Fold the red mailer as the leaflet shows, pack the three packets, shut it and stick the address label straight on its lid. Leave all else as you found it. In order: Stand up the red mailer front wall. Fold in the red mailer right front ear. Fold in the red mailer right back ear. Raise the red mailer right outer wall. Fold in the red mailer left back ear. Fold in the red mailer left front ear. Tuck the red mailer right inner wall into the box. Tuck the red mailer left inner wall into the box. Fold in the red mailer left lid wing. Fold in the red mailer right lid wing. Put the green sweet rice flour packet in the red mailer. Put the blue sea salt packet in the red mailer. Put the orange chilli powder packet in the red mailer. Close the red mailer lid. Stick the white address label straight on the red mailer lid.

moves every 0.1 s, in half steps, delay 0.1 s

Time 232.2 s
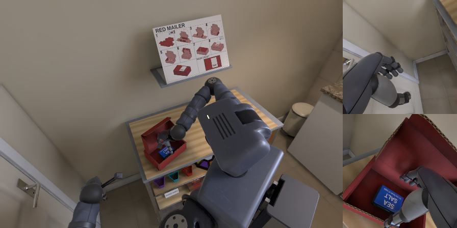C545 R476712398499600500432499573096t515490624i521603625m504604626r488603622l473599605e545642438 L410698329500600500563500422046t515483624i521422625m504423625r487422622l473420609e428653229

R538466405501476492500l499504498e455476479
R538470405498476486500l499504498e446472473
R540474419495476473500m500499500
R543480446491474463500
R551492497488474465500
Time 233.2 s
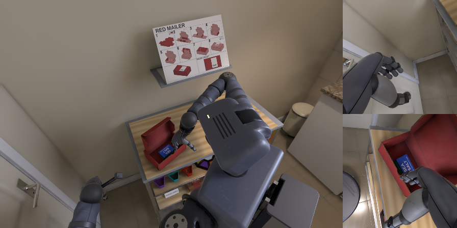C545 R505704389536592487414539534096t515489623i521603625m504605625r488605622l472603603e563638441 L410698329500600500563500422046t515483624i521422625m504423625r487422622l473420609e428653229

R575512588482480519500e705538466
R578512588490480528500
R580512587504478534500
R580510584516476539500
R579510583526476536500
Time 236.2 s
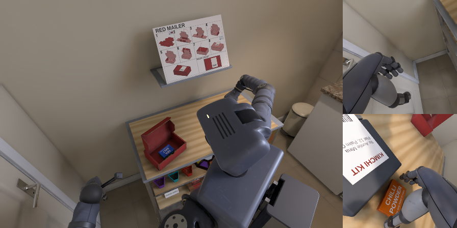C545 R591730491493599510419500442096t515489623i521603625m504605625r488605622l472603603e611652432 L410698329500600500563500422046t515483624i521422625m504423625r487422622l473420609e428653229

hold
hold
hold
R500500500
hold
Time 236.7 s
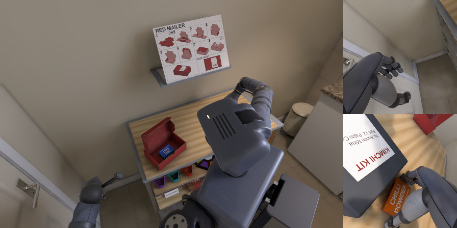C545 R591733491493599510418500442096t515489623i521603625m504605625r488605622l472603603e610654432 L410698329500600500563500422046t515483624i521422625m504423625r487422622l473420609e428653229

Rt500509501i500496500m500495500r500496500l500496502
Ri500496500
Rt500508501i500498500m500495500r500496500
Rt500506500i500506498m500495500r500495500
Rt500501500m500495500
Rm500495500r500495500l500504498
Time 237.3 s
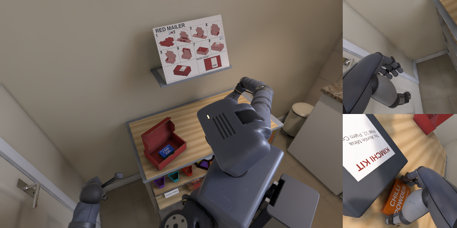C545 R591733491493599510418500442085t515498624i521598627m504598625r488599622l472599605e610654432 L410698329500600500563500422046t515483624i521422625m504423625r487422622l473420609e428653229

Rt500503500m500499500
Rt500511501i500501500
Rt500517501i500498500m500498500
Rt500517501i500496501m500495500r500498500
Rt499514500
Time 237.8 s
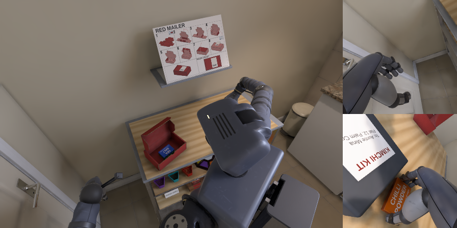C545 R591733491493599510418500442083t516501624i521600626m504597625r488596622l472603603e610654432 L410698329500600500563500422046t515483624i521422625m504423625r487422622l473420609e428653229

Rt499514500i500495501m500492500r500496500
hold
Rt498514500r500496501
Rr500496501
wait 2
Re504510496
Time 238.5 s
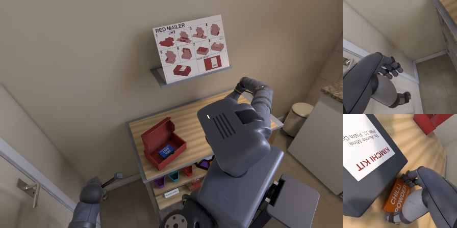C545 R591733491493599510418500442080t516503625i521598626m504597625r487596622l472603603e610654432 L410698329500600500563500422046t515483624i521422625m504423625r487422622l473420609e428653229

hold
Re506512495
hold
Re506514495
hold
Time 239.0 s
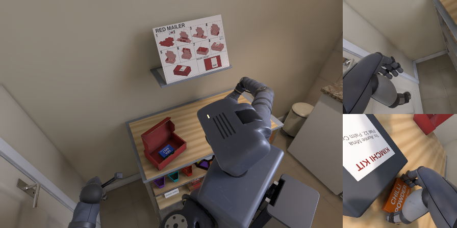C545 R591733491493599510418500442080t515503625i521598626m504597625r487596622l472603603e611657431 L410698329500600500563500422046t515483624i521422625m504423625r487422622l473420609e428653229

R500500500e504514496
Re503514497
hold
Re503510495
hold
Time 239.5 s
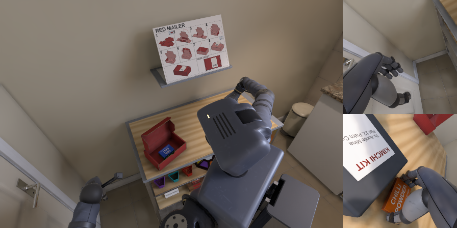C545 R591733491493599510418500442080t515503625i521598626m504597625r487596622l472603603e612660430 L410698329500600500563500422046t515483624i521422625m504423625r487422622l473420609e428653229

Re503516495
hold
Re502520493
hold
Re499520496
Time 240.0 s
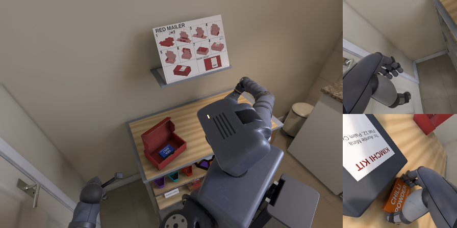C545 R591733491493599510418500442080t515503625i521598626m504597625r487595622l472603603e613663429 L410698329500600500563500422046t515483624i521422625m504423625r487422622l473420609e428653229

Re497522497
Re497524497
Re497522497
Re496522496
Re493524498
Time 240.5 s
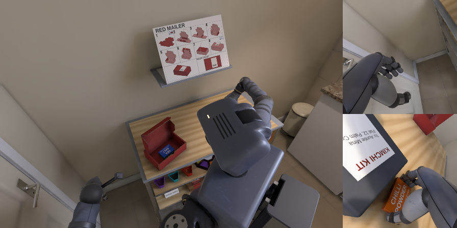C545 R591733491493599510418500442080t515503625i520598626m504597625r487595622l472603603e612669428 L410698329500600500563500422046t515483624i521422625m504423625r487422622l473420609e428653229

Rt498514500m501493500r501497500e490524498
Re489526499
Re487524498
hold
hold
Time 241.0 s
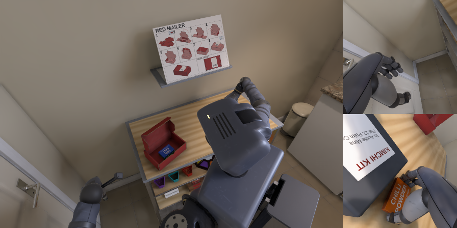C545 R591733491493599510418500442080t515503624i521598626m504597625r488596621l472603603e610675427 L410698329500600500563500422046t515483624i521422625m504423625r487422622l473420609e428653229

hold
R500494500e497506500
R496472498e507500496
R489450494e523490493
R470440481500502500500e538494480
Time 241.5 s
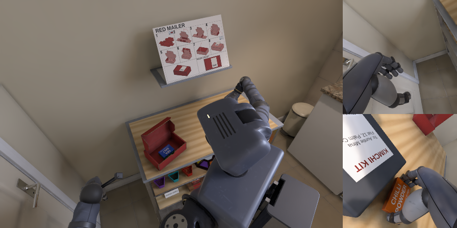C545 R591732491493599510418500442080t514503624i521598626m504597625r488595621l472603603e610676427 L410698329500600500563500422046t515483624i521422625m504423625r487422622l473420609e428653229

R445444465500506500500
R425452454500508500500
R415456449500508500500
R414466440499510501500
R418474431499510501500t500514500r500496500
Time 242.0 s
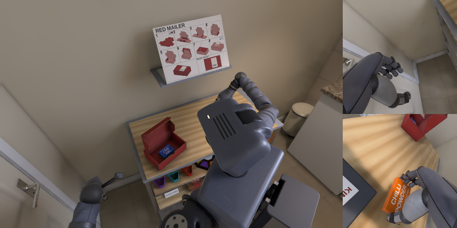C545 R576717482494599511416501446080t514503624i521598626m504597625r488595621l472603603e619678420 L410698329500600500563500422046t515483624i521422625m504423625r487422622l473420609e428653229

R423486422500510503500
R427492415500508503500
R429496413499508501500
R429496413499508501500
R427496415499510501500
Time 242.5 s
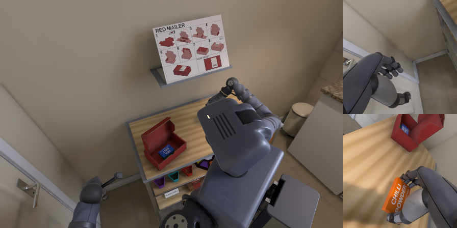C545 R556713461495599511411501454080t514503624i521598626m504597625r488594621l472603603e621689411 L410698329500600500563500422046t515483624i521422625m504423625r487422622l473420609e428653229

R429496413499510501500
R429494413500510500500
R429494413500508500500t501514500i499496501m500492500r500499501
R429496413500508503500
R429496413500510503500
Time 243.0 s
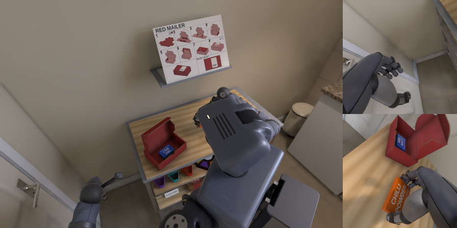C545 R536711438496599512408501462080t515503624i521598626m504597625r488594621l472603603e620694408 L410698329500600500563500422046t515483624i521422625m504423625r487422622l473420609e428653229

R429496413499510501500
R429494416499508501500
R426496419499508501500
R421498426500510500500e422528529
R410500443500510500500e396544525
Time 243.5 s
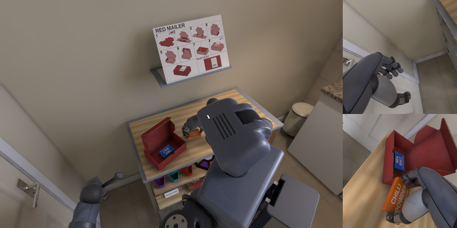C545 R517710416497599512405500470080t516503624i520599626m504597625r488594622l472603603e611696413 L410698329500600500563500422046t515483624i521422625m504423625r487422622l473420609e428653229

R399502458499510501500e379546517
R394506468499510501500e373542508
R394508471501508501500e377534497
R402514474501508501500e393528488
R416524478500508500500
